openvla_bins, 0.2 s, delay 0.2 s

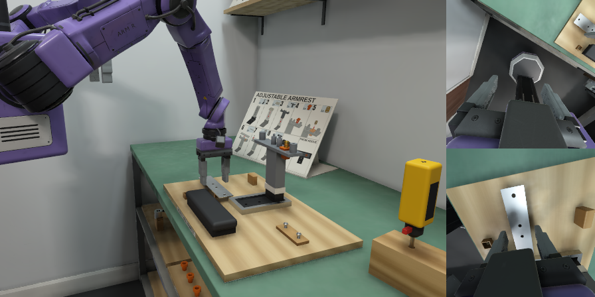R -26 90 979, 0 97 24, 92 -9 37, 58. L -374 -214 1015, 0 97 24, 64 19 -74, 94. Base. Camera 380, 0 -97 -24

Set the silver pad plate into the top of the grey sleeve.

128 130 129 128 128 128 157 128 128 128 128 128 128 255 128 128 128
